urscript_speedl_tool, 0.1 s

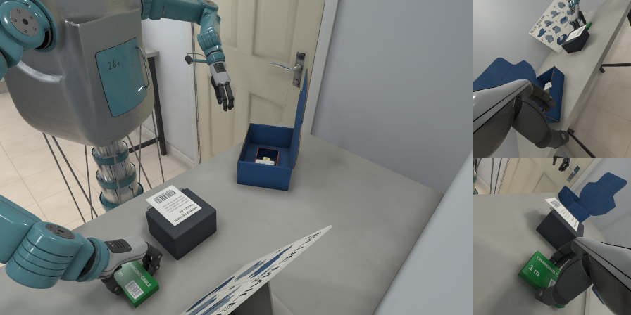R -190 536 331, 0 100 0, 67 0 74, 48, tips 15 14 124, 21 77 126, 4 78 125. L -34 429 927, 12 99 -6, -40 11 91, 52, tips 15 -14 124, 21 -80 126, 4 -81 125. Base. Camera 555, 2 58 82, 100 -3 0

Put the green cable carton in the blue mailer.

speedl(in_tool([0.003, 0.016, -0.249, 0.00, 0.00, 0.17]), a=5) # right
rq_move(166) # right
set_thumb([0.000, 0.000, 0.000]) # right
set_index([0.000, 0.000, 0.000]) # right
set_middle([0.000, 0.000, 0.000]) # right
speedl(in_tool([0.000, 0.000, 0.000, 0.00, 0.00, 0.00]), a=5) # left
rq_move(118) # left
set_thumb([0.000, 0.000, 0.000]) # left
set_index([0.000, 0.000, 0.000]) # left
set_middle([0.000, 0.000, 0.000]) # left
set_base([0.000, 0.000, 0.00])
